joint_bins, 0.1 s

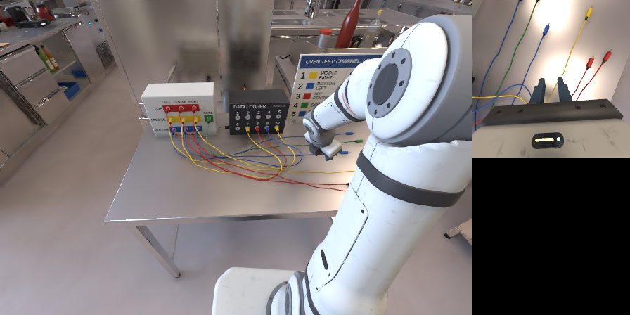R joints 7 10 124 -45 32 84, 521 -142 92, 30 -41 -86, -83 -56 -1, 24. Torso joints 438. Base. Head 3 46. Camera 4 154 591, 70 4 -72, 5 -100 0

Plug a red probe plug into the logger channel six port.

136 128 129 129 131 134 57 128 128 128 128 128 128
